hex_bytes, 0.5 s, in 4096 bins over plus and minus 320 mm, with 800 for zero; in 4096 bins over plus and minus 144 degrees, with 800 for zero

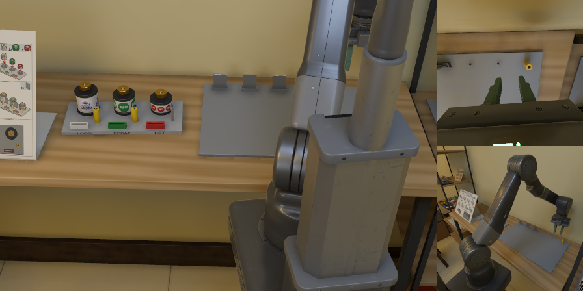R 369 872 1439, -1 100 0, 100 1 4, 32. Base. Camera 975, 1 62 78, 100 -1 0

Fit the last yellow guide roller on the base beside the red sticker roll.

8319018B7800800800B5C800800800
